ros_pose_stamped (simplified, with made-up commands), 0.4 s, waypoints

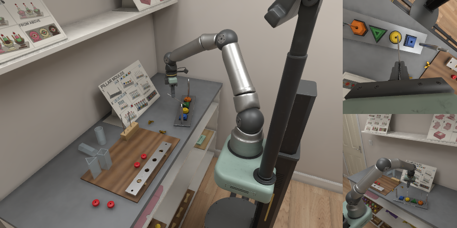R 523 -222 965, -9 12 -99, -56 82 15, 3. Camera -29 874 1671, 38 -73 -57, -90 -43 -5
pose: {position: {x: 0.5230, y: -0.2223, z: 0.9651}, orientation: {x: 0.293, y: -0.953, z: -0.072, w: 0.025}}
gripper: {position: 0.0035}

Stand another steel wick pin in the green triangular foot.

pose: {position: {x: 0.5031, y: -0.2681, z: 0.9850}, orientation: {x: 0.327, y: -0.918, z: -0.130, w: -0.182}}
gripper: {position: 0.0000}
